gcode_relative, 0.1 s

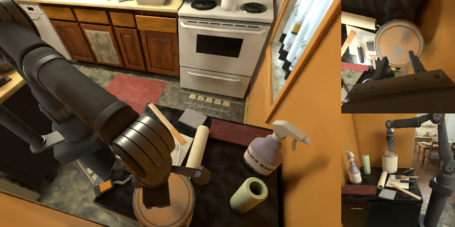R 263 -525 253, 0 0 -100, -34 -94 0, 58. Camera 257 -658 704, 23 58 -78, 89 -44 -7

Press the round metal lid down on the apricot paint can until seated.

G91 G1 X1.9 Y7.0 Z19.2 A0.0 B0.0 C0.0 S98.0
